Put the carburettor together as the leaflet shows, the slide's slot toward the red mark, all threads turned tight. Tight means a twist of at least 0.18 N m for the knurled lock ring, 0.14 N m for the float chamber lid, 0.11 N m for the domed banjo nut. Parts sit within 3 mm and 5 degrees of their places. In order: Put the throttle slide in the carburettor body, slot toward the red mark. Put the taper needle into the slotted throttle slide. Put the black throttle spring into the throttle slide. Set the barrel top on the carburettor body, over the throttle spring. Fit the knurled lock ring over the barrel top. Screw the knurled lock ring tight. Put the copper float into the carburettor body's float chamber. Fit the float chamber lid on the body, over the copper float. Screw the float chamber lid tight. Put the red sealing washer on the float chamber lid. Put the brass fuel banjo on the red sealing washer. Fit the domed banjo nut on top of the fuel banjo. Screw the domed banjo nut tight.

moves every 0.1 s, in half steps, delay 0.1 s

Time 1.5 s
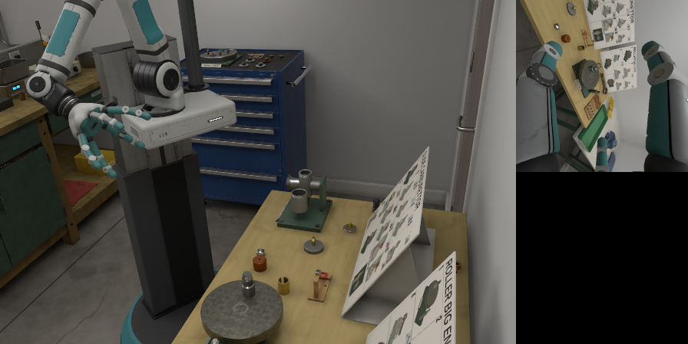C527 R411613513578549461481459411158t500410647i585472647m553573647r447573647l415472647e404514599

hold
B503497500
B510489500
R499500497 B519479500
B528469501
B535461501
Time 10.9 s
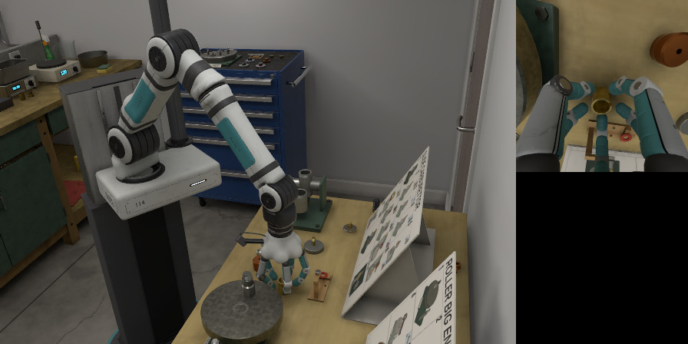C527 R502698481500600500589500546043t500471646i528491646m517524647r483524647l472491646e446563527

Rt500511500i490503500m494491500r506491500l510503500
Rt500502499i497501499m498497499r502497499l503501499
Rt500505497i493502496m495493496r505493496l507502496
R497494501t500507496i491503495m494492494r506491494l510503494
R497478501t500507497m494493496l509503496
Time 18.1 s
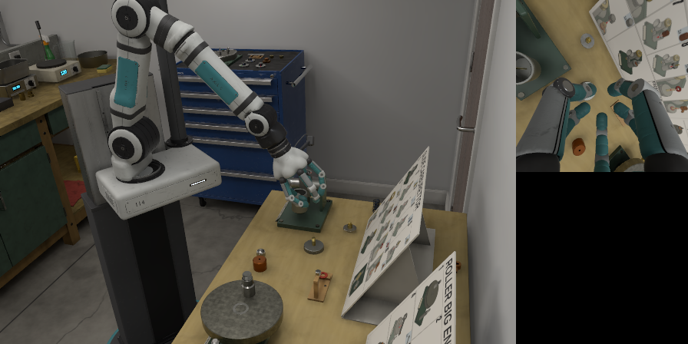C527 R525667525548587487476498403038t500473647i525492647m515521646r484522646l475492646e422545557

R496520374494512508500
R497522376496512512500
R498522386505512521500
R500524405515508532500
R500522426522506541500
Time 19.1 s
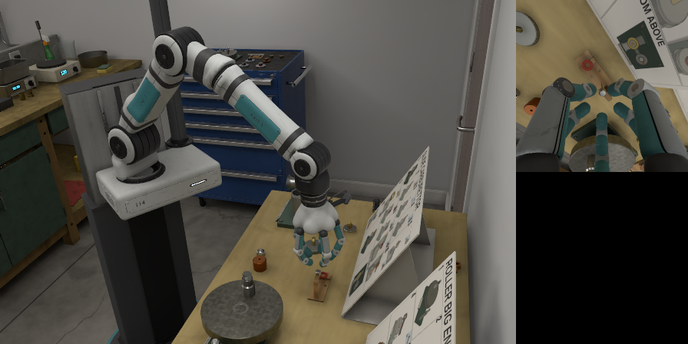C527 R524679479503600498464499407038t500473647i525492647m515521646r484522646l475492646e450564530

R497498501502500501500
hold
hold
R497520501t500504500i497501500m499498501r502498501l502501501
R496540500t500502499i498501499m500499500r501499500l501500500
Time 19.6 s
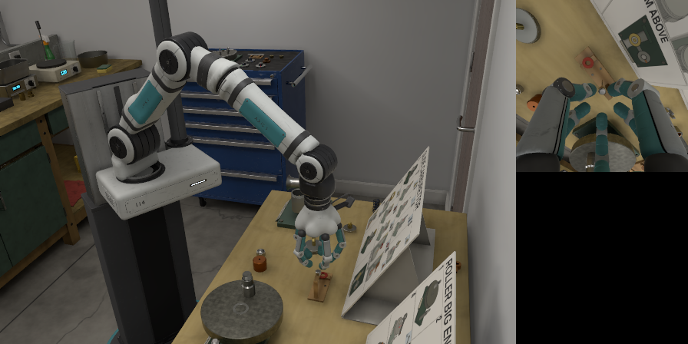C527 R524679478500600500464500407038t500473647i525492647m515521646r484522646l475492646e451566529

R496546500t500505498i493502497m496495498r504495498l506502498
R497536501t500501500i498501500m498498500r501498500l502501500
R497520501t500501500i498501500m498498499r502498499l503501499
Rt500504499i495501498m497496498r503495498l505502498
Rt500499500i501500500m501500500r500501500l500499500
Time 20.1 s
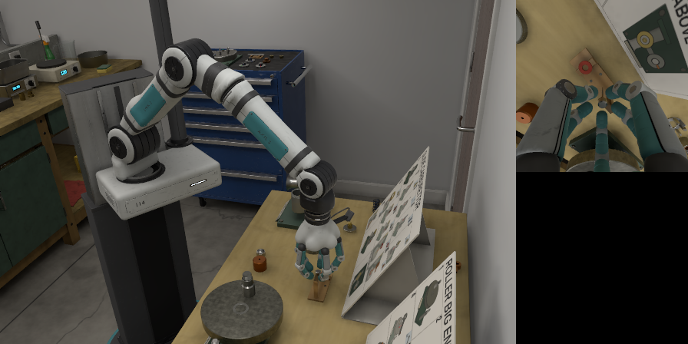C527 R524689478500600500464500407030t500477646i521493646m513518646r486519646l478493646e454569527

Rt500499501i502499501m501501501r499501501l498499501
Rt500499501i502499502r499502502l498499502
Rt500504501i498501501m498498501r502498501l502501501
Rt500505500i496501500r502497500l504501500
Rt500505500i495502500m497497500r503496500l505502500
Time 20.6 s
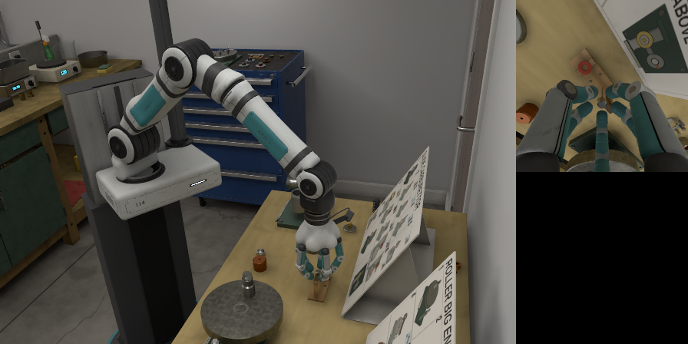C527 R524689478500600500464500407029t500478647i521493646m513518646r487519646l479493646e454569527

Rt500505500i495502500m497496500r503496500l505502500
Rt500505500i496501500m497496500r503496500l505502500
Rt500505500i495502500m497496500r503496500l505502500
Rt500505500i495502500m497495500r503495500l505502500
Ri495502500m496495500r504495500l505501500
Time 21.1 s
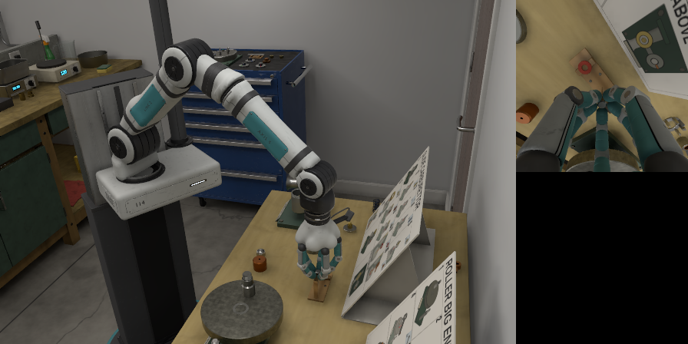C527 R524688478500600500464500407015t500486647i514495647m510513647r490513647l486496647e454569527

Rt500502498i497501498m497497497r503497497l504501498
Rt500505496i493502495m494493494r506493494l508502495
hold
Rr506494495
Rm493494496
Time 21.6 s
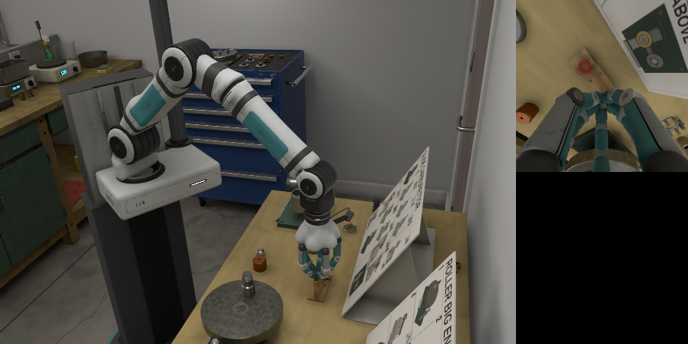C527 R524688478500600500464500407011t500488646i512496646m509511647r490511647l488496647e454569527

hold
Rr507495496
hold
R497496501
R497480501
R497460501i494501497m492495495l507501496
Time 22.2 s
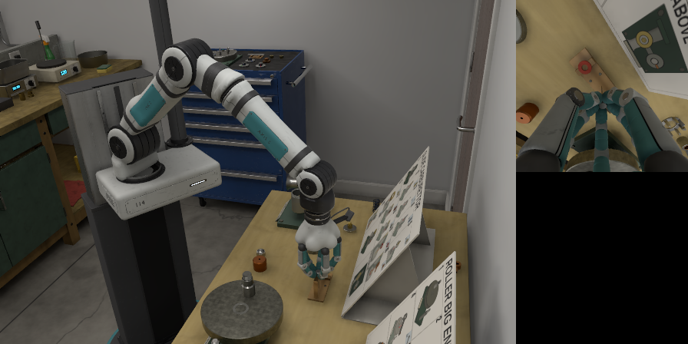C527 R524688478500600500464500407011t500489646i512496646m510511647r491511647l488497646e454569527

R497440501
R497430501
R499426502
R496428512
R498438546
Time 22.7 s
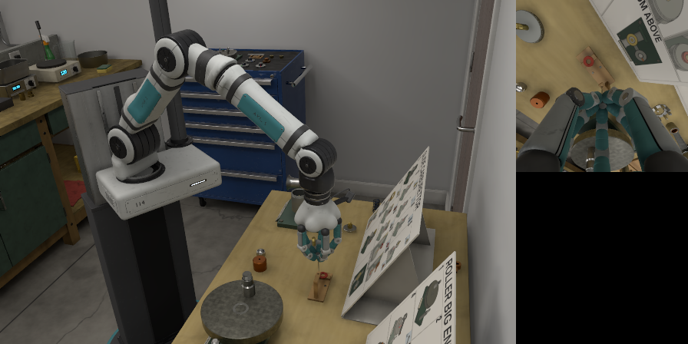C527 R524674478500600500464500407011t500489646i512496646m508511647r492512647l488496646e449564530

R499450585
R499460610
R498464616
R499468619
R499468619
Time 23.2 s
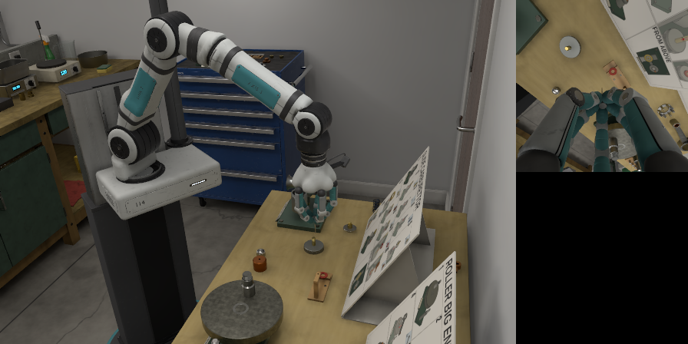C527 R524661500500600500464500407011t500489646i512496646m508511647r492512647l488496646e442555543

R499468619
R499468619500498500500
R498468621
R499468619
R500468617
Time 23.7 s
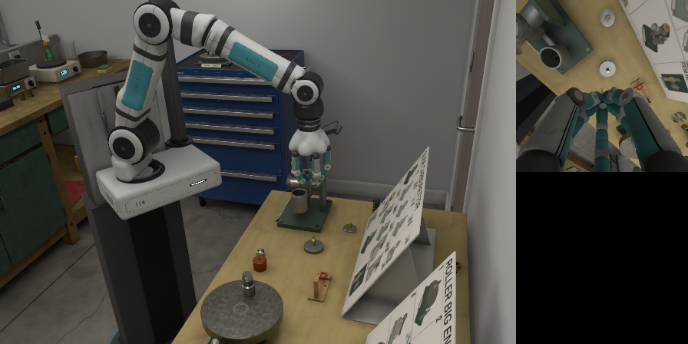C527 R525653532500600499465499406011t500489646i512496646m508511647r492511647l488496646e434549556

R498474616
R498488612
R498504603
R499520588
R500530574
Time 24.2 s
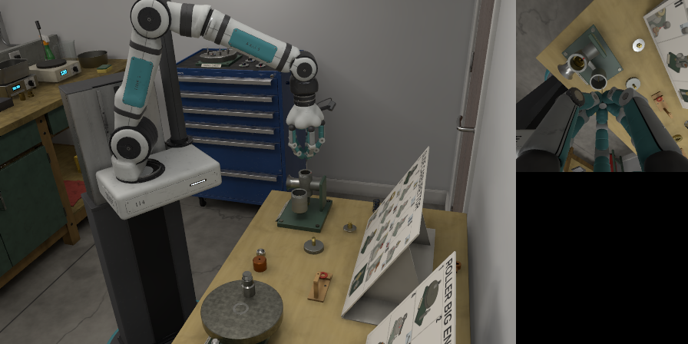C527 R525648560500600499465499406011t500489646i512496646m508511647r492511647l488496646e430547564

R499532554
R499528538
R497514519
R497504505
hold
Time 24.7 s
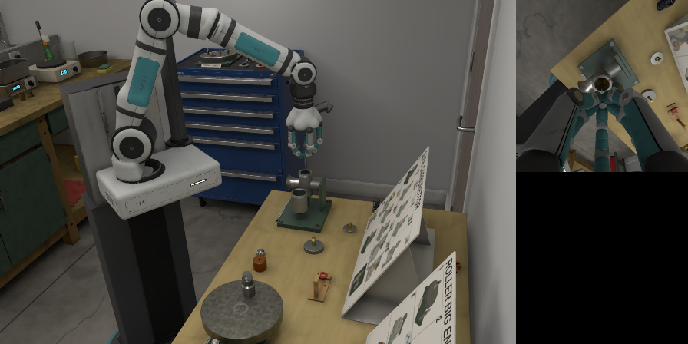C527 R525656576500600499465499406011t500489646i512496646m508511647r492511647l488496646e434548567

hold
hold
hold
R500508500497500501500t500503499m494494495r505494496l508501496
R499520502495500502500
R499534502
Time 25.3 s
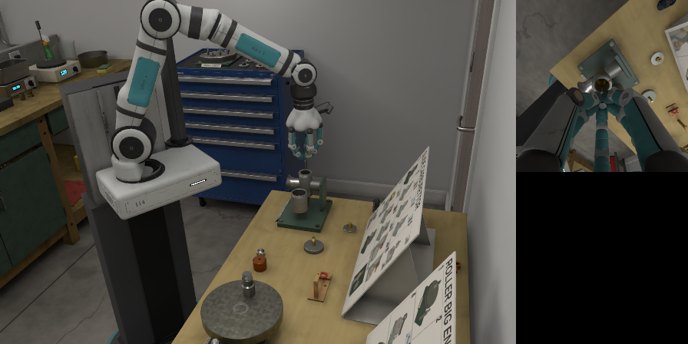C527 R525657576500600499465499406011t500488646i512496646m508511647r492511647l488496646e434548567

R497538501
R497538501
R498532499
R498524499
R496518498
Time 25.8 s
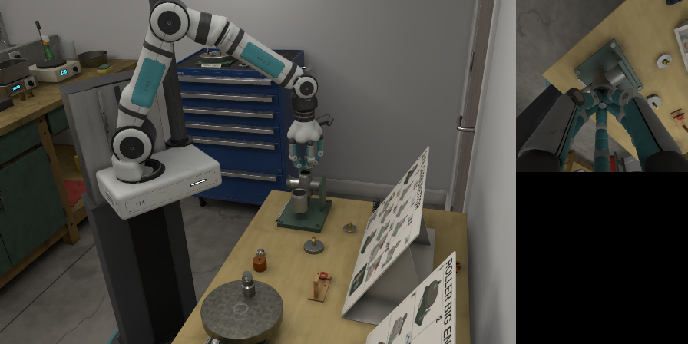C527 R526667576499600497465497406010t500488647i512496646m508511646r491511646l488496646e439551568

hold
hold
R497498501
hold
Ri495501497m496496497r504497497l506501496
Rt500501499i498500499m499499499r501499499l502500499
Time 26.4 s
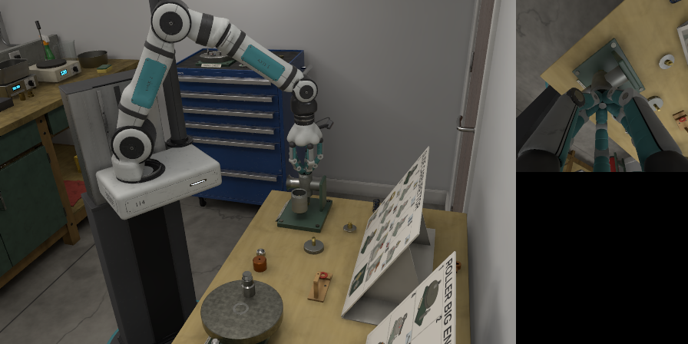C527 R525669576499600497465497407010t500488646i512496646m509511646r491511646l488496646e440551568

Rt500499500i501500500m500501500r499500500l499500500
hold
Rt500498500m500501500r500501500l499499500
Ri501499500r500501500l499499500
Rt500496501i503498500m502502500r499503500l497499500
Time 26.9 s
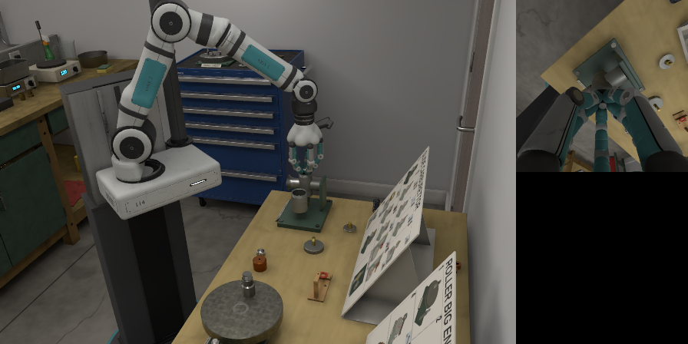C527 R525669576499600497465497406013t500488646i513496646m510513647r490512647l487496647e440551568

Rt500492501i506498500m503504500r497505500l495498500
Rt500491501i505499500r498504500
Rt500491500m501502500r499502500
hold
Rt500501500l498500500
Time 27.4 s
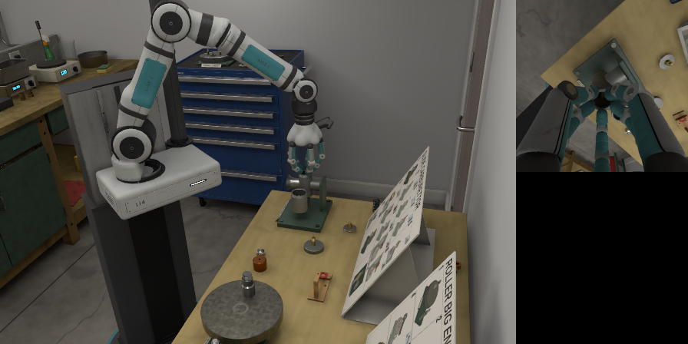C527 R525669576499600497465497406026t500477647i519494646m512516647r488516647l482494646e440551568

Rt500503500
hold
hold
R498478499502500501500t500498500i503499500m501502500r499502500l497499500
R500458500504500497500t500494500i506498500m503505500r497505500l494498500
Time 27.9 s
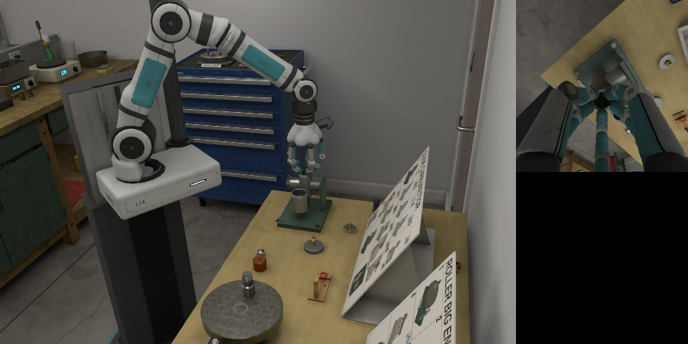C527 R525669576499600497465497406025t500480646i519494646m512516647r488516647l481494646e440551568

R511454497505496482500t500495500
R520464492505490469500
R531486492502486456500
R540508489501484451500
R554524487497480449500
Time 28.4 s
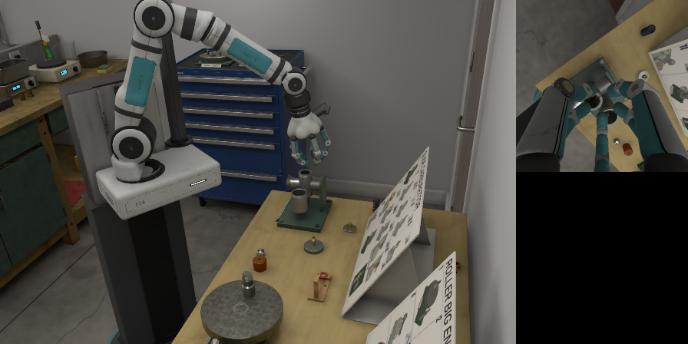C527 R532661575524597502473508404035t500474646i524492646m515521647r485521647l475492646e431547566

R569530484493476449500
R589540481485472463500
R606544478481468481500
R613550478479468501500
R609550478481470515500
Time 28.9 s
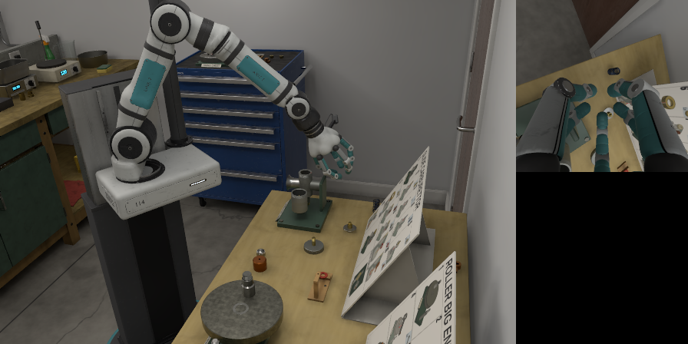C527 R556671571551586502500503400036t500474646i525492646m515521647r485521647l475492646e441551566

R586544482487478529500
R563538488493486539500
R545530492496492543500
R535528493497496541500
R530524495499496538500
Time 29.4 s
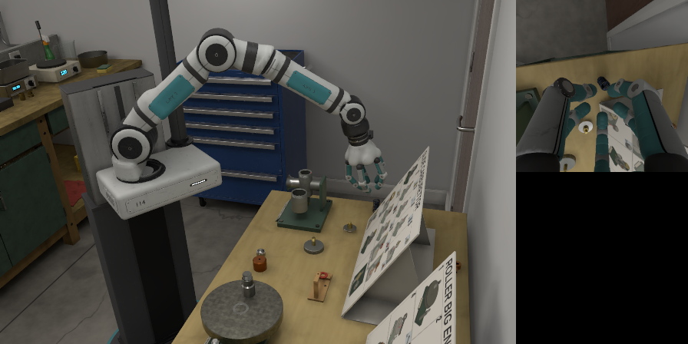C527 R574682567521598501516497401036t500474646i525492646m515521647r485521647l475492646e468572565

R524520497499498531500
R517512498500498522500
R507504499499498511500
hold
hold
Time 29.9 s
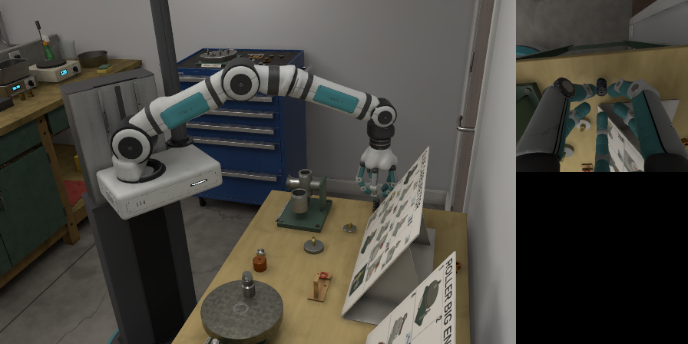C527 R579687566500600500519500402036t500474646i525492646m515521647r485521647l475492646e482592564

hold
R497518501
R497540501
R497546501
R497536501
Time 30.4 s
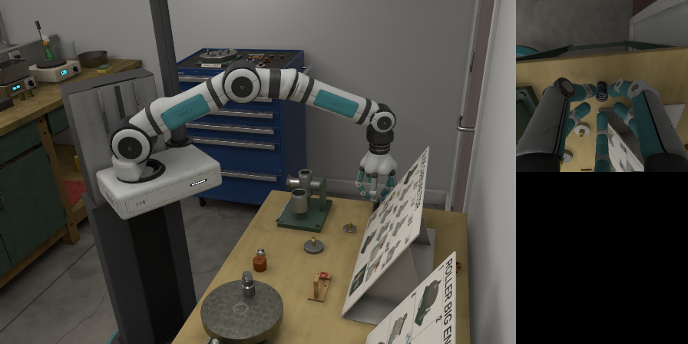C527 R579692566500600500519500402036t500474646i525492646m515521647r485521647l475492646e482594565

R497518501
hold
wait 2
Rt500503500i497501500m498497500r502497500l502501500
Rt500507500i494502500m496494500r504494500l506502500
Rt500509500i491503500m494492500r506491500l509503500
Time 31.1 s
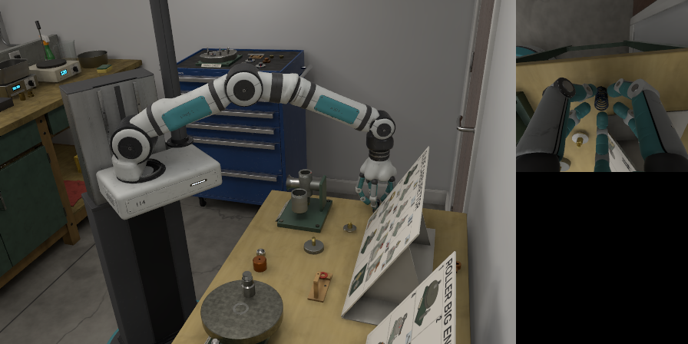C527 R579696566500600500519500402035t500475646i524492646m515521647r485521647l475492646e483596565

Rt500505500i493502500m497495500r503495500l510503500
Rt500505500m497495499r503495499l505501500
Rt500501500m499498499r501498499
Rt500503498i495501497m496495497r504495497l504501497
Rt500506496i491503494m494492494r506491494l509503494
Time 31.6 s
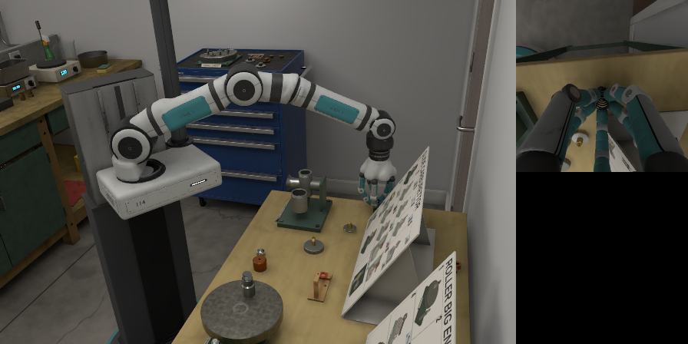C527 R579696566500600500519500402019t500483647i517495647m510514647r490514647l483495647e483596565

R496486500t500505497i493502496m495494496r505493496l507503496
R496466500t500504498i496502498m497496498r503495497l505502497
R480442503
R454424510
R427414514
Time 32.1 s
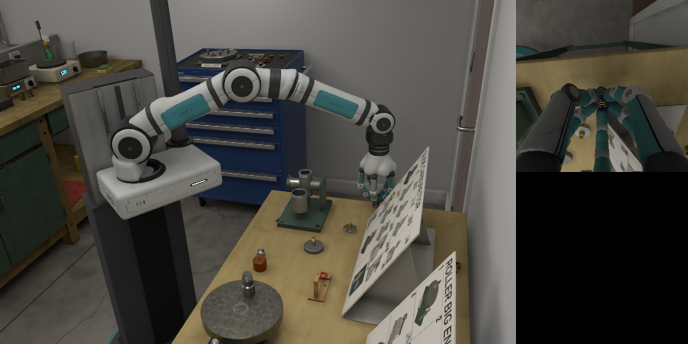C527 R578690566500600500519500402017t500483646i516495646m510513646r491513646l484495646e481592565

R408414517i494501497m496495497
R400418518t500505498r504494497l507502497
R398418519i493502496m495493496r505493496
R398424519499498502500t500506497r505492496l508502496
R398434519
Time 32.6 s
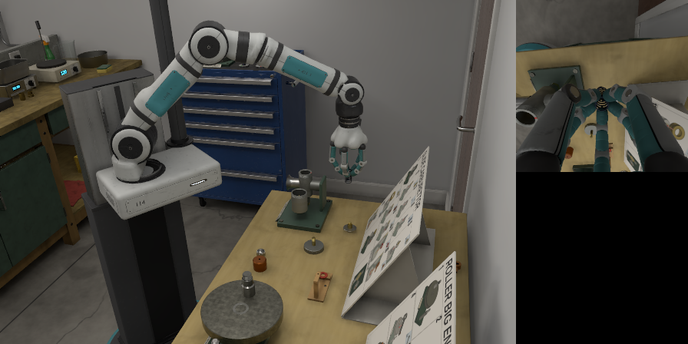C527 R555668570501600500519500402017t500483646i516495646m510513646r491513646l484495646e460564566

R400454518
R403480517
R418500514
R440510512t500505497i495502497m496495496r504494496l507502496
R463512506t500504498i496502498m496496497r503494497l506502497
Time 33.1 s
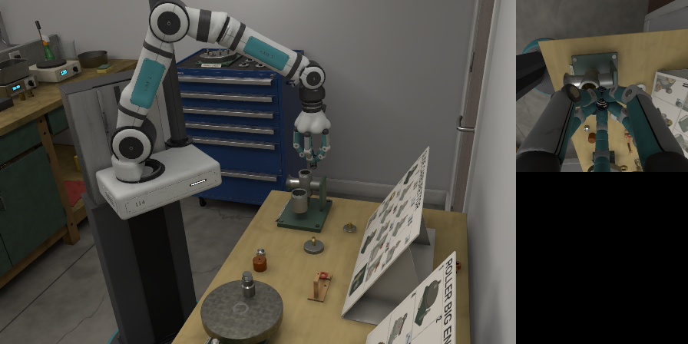C527 R530659575501600500520499402016t500483646i515495645m509513646r491513647l484495646e438550567

R483506502i496501498r503495497l505501497
Rm497496498
hold
hold
R498506499
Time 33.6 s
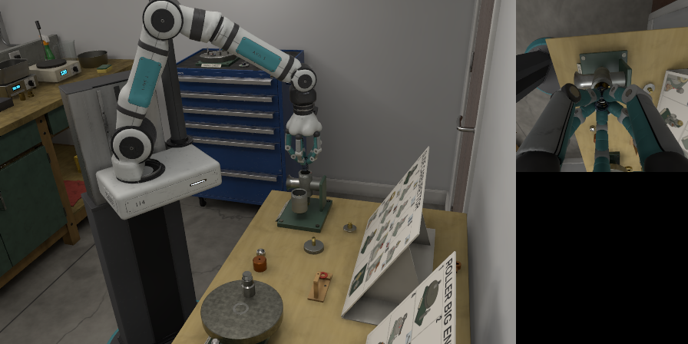C527 R525661576500600500520500402017t500483646i516495646m510513646r490513647l484494646e436549567

R498514499
R498522499
R498526499
R498530499
R496526498
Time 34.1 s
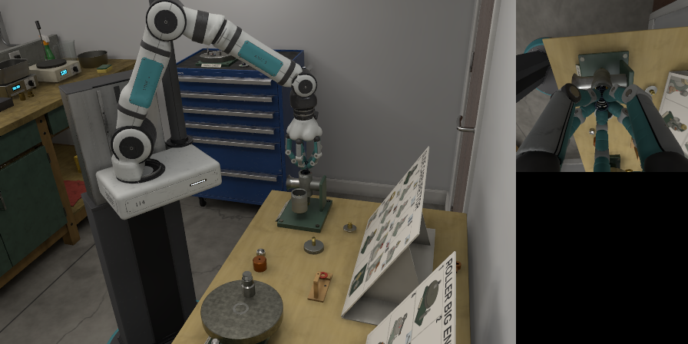C527 R525665576500600500520500402017t500483646i516495646m510513646r490513647l484494646e438550567

R498514499
R497504501
hold
hold
R498498499t500503499i497501499m497497498r502496498l504501499
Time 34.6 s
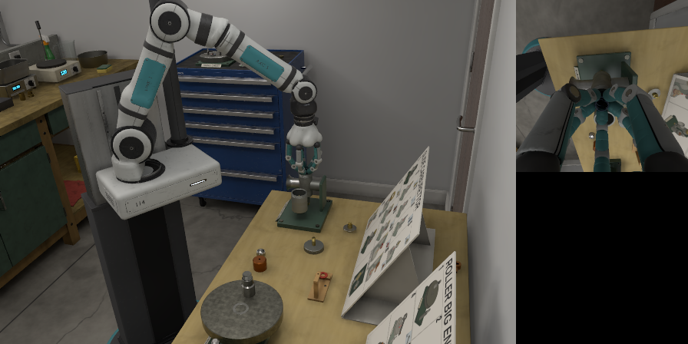C527 R525669576500600500520500402017t500483646i516495646m510513646r491513646l484494646e440551568

Rt500501499i499500499m499499499r501498499l501500499
Rt500499500i501500500m500501500r500501500l499500500
Rm501501500r500501500
Rt500499500i501500500r499501500l499500500
Rm501501500r499501500
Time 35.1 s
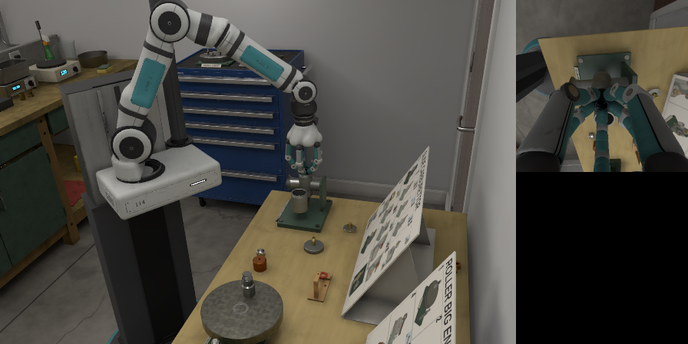C527 R525669576500600500520500402019t500481646i517494646m510514646r490514647l482494646e440551568

Rt500497500i503499500m502503500r498503500l497499500
Rt500494500i505498500m503505500r496506500l495498500
Rt500495500l496499500
Rt500498500m502503500r498503500
R498494499r499501500
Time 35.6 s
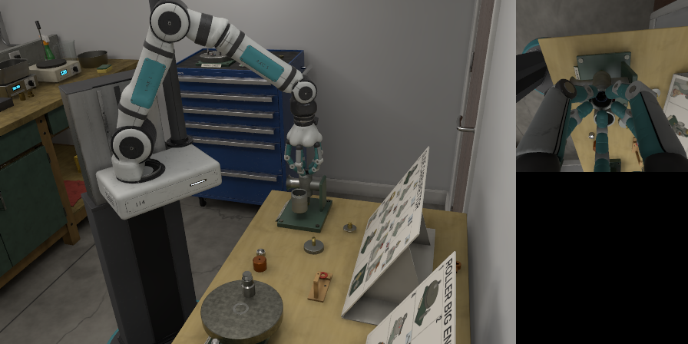C527 R525669576500600500520500402031t500476646i521493646m513518646r486519646l478493646e440551568

R498476499
R498458499501500498500
R503456490502500483500
R509466482501500467500
R513488475501500455500
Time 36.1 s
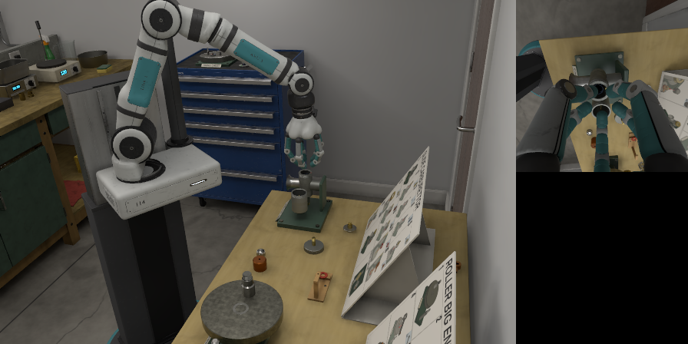C527 R527662575508600501520499402031t500476646i522492646m514519646r486519646l478493646e435549567

R519510472502500449500
R534530457501502451500
R549542440499502459500
R563552427497502480500
R568560421494502503500
